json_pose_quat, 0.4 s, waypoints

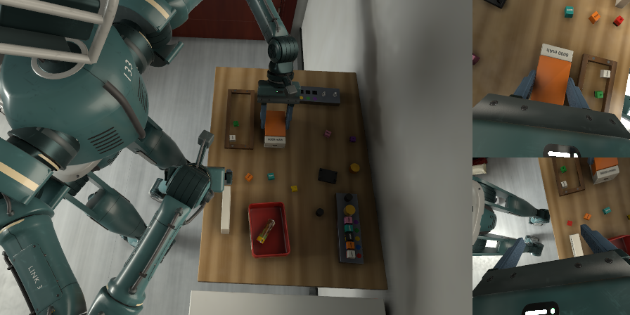R 311 1 122, -20 45 -87, 91 42 1, 110. L 391 261 26, 22 -46 -86, -91 -42 0, 57. Base. Camera 513 -245 841, -19 40 -90, 89 46 2
{"right": {"position": [0.311, 0.001, 0.122], "rotation": [0.215, -0.521, -0.814, -0.142], "gripper": 0.110}, "left": {"position": [0.391, 0.261, 0.026], "rotation": [0.142, 0.814, -0.517, 0.224], "gripper": 0.057}, "base": [0.000, 0.000, 0.000]}

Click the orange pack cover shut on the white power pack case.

{"left": {"position": [0.391, 0.261, 0.007], "rotation": [0.141, 0.815, -0.517, 0.219], "gripper": 0.047}}
